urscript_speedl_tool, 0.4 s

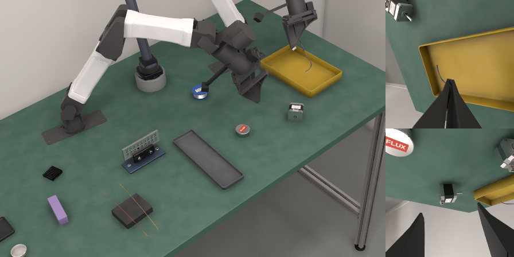R 89 1080 1333, 66 75 7, -11 0 99, 75. L 228 1073 1553, 21 86 -46, -15 49 86, 4. Camera 1190, -6 67 74, 100 8 0

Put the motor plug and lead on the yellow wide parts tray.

speedl(in_tool([0.000, 0.000, -0.003, 0.00, 0.00, 0.00]), a=5) # right
rq_move(2) # right
speedl(in_tool([0.003, 0.014, 0.025, 0.00, 0.01, 0.01]), a=5) # left
rq_move(255) # left
